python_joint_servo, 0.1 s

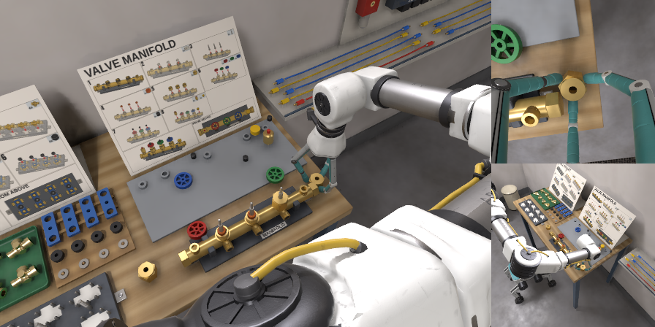R joints 47 84 -74 88 -94 63 -52, 394 -527 21, 0 0 -100, -54 -84 0, 34, tips 0 -24 199, 20 12 200, -20 12 200. Torso joints 513. Base. Camera 10 -193 769, 55 -20 -81, -38 -92 -3
arm.servo_j([0.814, 1.459, -1.285, 1.538, -1.647, 1.099, -0.910])
arm.gripper.move(0.034)
arm.move_thumb(0.000, -0.024, 0.199)
arm.move_index(0.020, 0.012, 0.200)
arm.move_middle(-0.020, 0.012, 0.200)
torso.move(0.513)
base.move(0.000, 0.000, 0.000)

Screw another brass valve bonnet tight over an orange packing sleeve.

arm.gripper.move(0.019)
arm.move_thumb(0.000, -0.021, 0.199)
arm.move_index(0.013, 0.008, 0.197)
arm.move_middle(-0.014, 0.009, 0.198)
